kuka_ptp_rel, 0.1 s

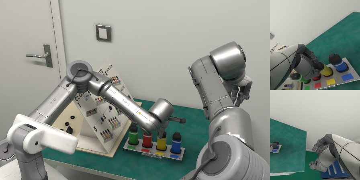R joints 150 70 -119 100 112 -67 49, 622 -250 412, 0 0 -100, 100 0 0, 39, tips 14 23 134, 25 78 135, 6 78 135, -11 43 72. L joints 109 38 -98 104 76 -93 123, 678 64 108, 2 10 -99, -79 -61 -8, 20, tips 15 -30 134, 26 -65 136, 7 -66 135, -11 -47 60. Torso joints 552. Base. Camera -204 -595 959, 64 59 -50, 68 -73 0

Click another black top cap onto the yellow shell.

R: PTP_REL {A1 -0.05, A2 -0.05, A3 0.01, A4 -0.08, A5 0.02, A6 0.01, A7 -0.04}
L: PTP_REL {A1 -0.18, A2 -0.14, A3 -0.07, A4 -0.12, A5 -0.15, A6 0.08, A7 0.06}
L: GRIP(4.2)
L: SET_thumb({thumb_x 0.0, thumb_y -3.2, thumb_z -1.1})
L: SET_index({index_x -1.0, index_y 0.9, index_z -1.1})
L: SET_middle({middle_x 0.0, middle_y 1.0, middle_z -1.0})
